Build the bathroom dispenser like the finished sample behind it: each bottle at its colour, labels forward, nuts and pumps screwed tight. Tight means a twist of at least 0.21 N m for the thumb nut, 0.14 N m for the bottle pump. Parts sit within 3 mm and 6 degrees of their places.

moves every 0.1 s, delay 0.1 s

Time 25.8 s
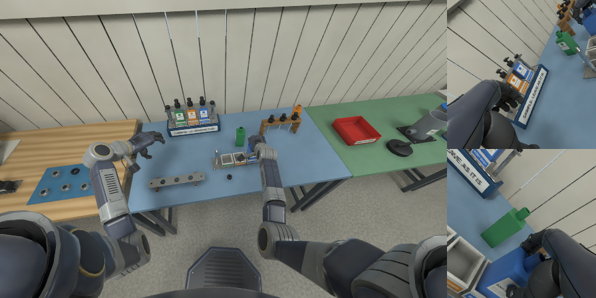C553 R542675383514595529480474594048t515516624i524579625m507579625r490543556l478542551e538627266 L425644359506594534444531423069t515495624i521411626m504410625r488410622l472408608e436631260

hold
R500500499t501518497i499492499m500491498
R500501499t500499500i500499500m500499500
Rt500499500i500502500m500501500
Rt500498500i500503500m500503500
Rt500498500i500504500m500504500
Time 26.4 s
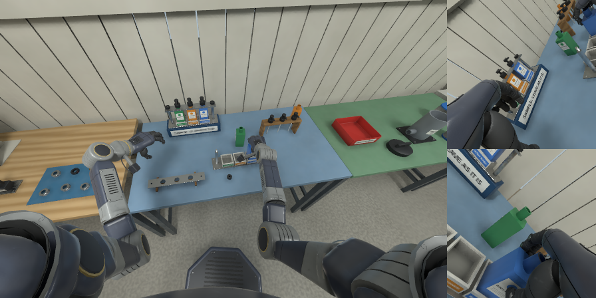C553 R542675383514594530480473594052t515513625i524580625m507580625r490543556l478542551e538627266 L425644359506594534444531423069t515495624i521411626m504410625r488410622l472408608e436631260

R501498498t500491500i500507500m500508500r500499502l500499501
R499488496t500490499i500509500m500509500r500496504l501498505
R497477492t500493500i500506500m500505500r500499505l500499503
R496467490r500499503l501499506
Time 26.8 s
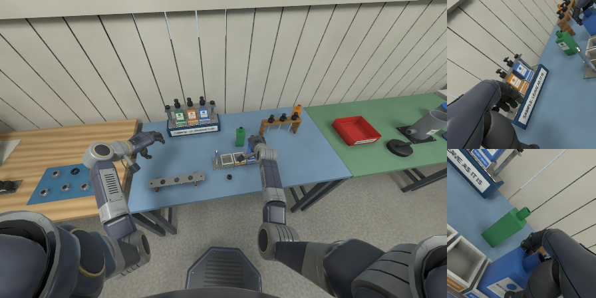C553 R541673382514594530480473594066t515506624i524587625m507588625r490542558l478541552e538628265 L425644359506594534444531423069t515495624i521411626m504410625r488410622l472408608e436631260

R496460489t501500500r500501504l501499504e494500495
R497457492t500501500
R499459496t500501500r500501503l500500502
R501466499r500500502l500500501
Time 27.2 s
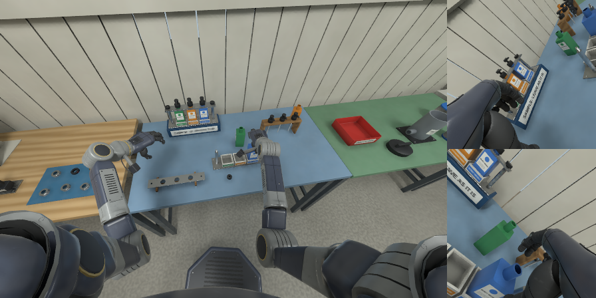C553 R540657378514594530480473594071t515504624i524589625m507589625r490541563l479539558e536628262 L425644359506594534444531423069t515495624i521411626m504410625r488410622l472408608e436631260

R501475500l500500501
R501486499r500499501
Rr500499501
hold
